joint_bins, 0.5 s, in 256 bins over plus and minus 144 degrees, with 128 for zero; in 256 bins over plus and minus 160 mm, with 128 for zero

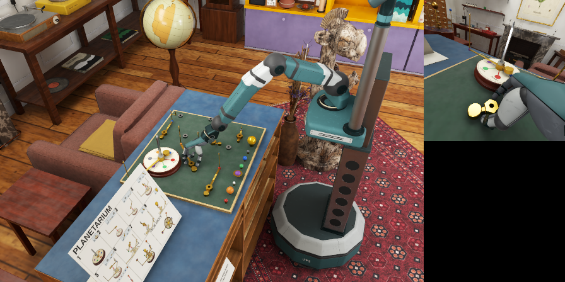R joints -37 57 85 -7 40, 602 452 31, -5 45 -89, 99 10 0, 26, tips 15 18 124, 15 76 125, 7 43 72. Torso joints 667. Base. Camera -15 1523 1241, 32 -68 -66, -92 -39 -4

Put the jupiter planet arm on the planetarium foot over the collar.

128 128 131 122 135 53 128 133 128 128 124 128 127 128 129 128 128 128 128
